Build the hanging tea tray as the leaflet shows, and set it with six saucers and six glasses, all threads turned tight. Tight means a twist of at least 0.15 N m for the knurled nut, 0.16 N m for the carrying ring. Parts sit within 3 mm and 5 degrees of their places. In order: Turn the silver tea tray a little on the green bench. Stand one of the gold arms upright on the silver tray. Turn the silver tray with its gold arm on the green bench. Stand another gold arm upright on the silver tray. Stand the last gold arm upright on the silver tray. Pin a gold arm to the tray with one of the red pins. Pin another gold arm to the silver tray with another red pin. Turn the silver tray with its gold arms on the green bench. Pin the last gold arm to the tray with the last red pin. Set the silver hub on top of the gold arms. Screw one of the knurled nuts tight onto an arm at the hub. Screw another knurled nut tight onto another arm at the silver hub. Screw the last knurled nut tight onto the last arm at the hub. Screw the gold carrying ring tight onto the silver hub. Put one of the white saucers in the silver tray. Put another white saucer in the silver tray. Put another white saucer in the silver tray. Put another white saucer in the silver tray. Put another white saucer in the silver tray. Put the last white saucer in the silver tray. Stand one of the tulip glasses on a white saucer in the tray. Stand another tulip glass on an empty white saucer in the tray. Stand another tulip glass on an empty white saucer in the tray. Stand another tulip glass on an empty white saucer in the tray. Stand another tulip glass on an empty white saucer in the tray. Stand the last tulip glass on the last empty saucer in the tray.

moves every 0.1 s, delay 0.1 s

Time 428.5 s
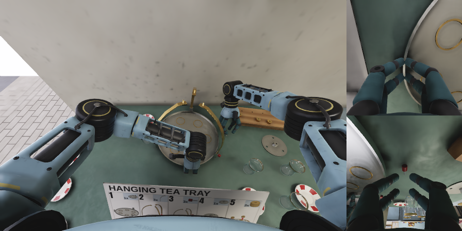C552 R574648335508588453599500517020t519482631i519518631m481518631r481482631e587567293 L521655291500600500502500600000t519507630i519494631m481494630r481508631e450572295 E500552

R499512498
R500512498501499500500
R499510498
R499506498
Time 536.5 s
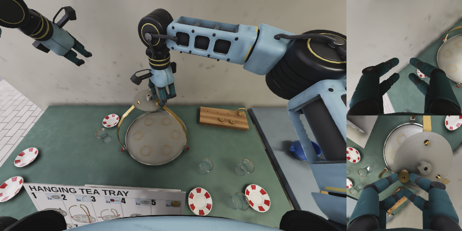C552 R492585330500600500444500583017t518483630i519516631m481506627r481494627e562534297 L420557357499577564571545446020t519518631i519482631m481482631r481518631e383543261 E500552

R502499497500512500500t500519492i500471485m500483491r500517491
R503499495500526500500i500472485m500484491r500516491e502494498
R503499492500545500500t500518493i500473487m500484492r500515492e503491497
R503499489500560500500t500517493i500474487m500485492e503490497
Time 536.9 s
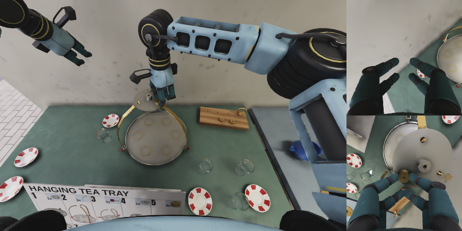C552 R493585329500600501458500591016t518483630i519516630m481505627r481495627e562533297 L420557357499577564571545446020t519518631i519482631m481482631r481518631e383543261 E500552

R501499487500570500500t500517494i500474488m500486493r500514493e501490497
R499499487499575500500t500516494i500476489m500487493r500513493e500489496
R496499487500577500500m500488493
R494499488500577500500t500515494i500478490m500489494r500511494
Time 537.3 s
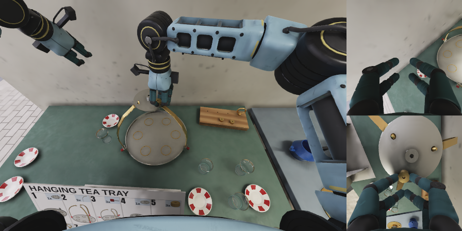C552 R493585326500600500523499597017t518483630i519516631m481505627r481494627e563529296 L420557357499577564571545446020t519518631i519482631m481482631r481518631e383543261 E500552

R492499490500577500500t501514495i500479491m500490495r500510495
R491499493500575501500t501513495i500480491m500491495r500509495
R492499495500566501500i500480492m500492496r500509496
R493499497500552501500t500512496i500481492r500508496e491491496
